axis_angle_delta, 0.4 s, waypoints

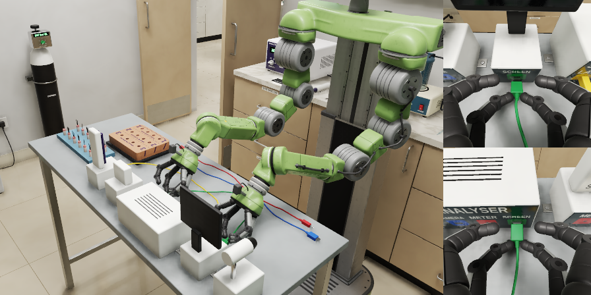R 668 -195 58, 71 1 -70, 2 -100 0, 44, tips 18 -30 131, 18 30 131, -18 12 144, -18 -13 144. L 669 91 60, 72 -1 -69, -2 -100 0, 44, tips 18 30 130, 18 -30 130, -18 -13 144, -18 13 144. Base. Camera 1272 719 799, -60 -65 -47, -75 67 3

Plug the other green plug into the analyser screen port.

right position: 0.5 0.0 -0.1; rotation: -0.57 -0.79 -0.25 0.5; thumb: 0.0 0.0 0.0; index: 0.0 0.0 0.0; middle: 0.0 -2.1 -1.1; ring: 0.0 2.1 -1.1
left position: -0.5 0.0 0.0; index: 0.0 0.0 0.0; middle: 0.0 2.1 -1.1; ring: 0.0 -2.1 -1.1
base: 0.0 0.0 0.0
